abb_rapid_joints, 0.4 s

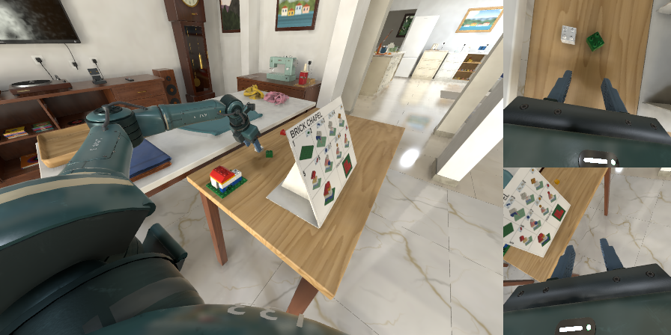R joints 90 66 -46 106 -87 83 12, 493 -283 1117, 66 38 -65, 50 -87 -1, 45. L joints 94 67 -95 85 -95 60 13, 578 424 850, 48 -5 -88, -12 -99 0, 53. Torso joints 259. Base. Head 38 37. Camera 98 54 1201, 62 49 -61, 62 -79 0
T_ROB_R: MoveAbsJ [89.6,66.0,-45.5,106.1,-87.0,83.5,12.0], vmax, fine, tool0;
T_ROB_R: g_MoveTo 45.4;
T_ROB_L: MoveAbsJ [93.7,67.4,-95.2,85.2,-94.6,60.4,12.6], vmax, fine, tool0;
T_ROB_L: g_MoveTo 53.4;
Set_torso [259.1];
Set_base [0.0,0.0,0.0];
Set_head [38.2,37.3];

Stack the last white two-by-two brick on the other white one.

T_ROB_R: MoveAbsJ [89.7,65.9,-45.5,106.0,-87.0,83.6,12.0], vmax, fine, tool0;
T_ROB_L: MoveAbsJ [88.5,62.9,-95.5,71.6,-93.7,38.0,7.0], vmax, fine, tool0;
Set_torso [258.2];
Set_base [0.0,0.1,0.0];
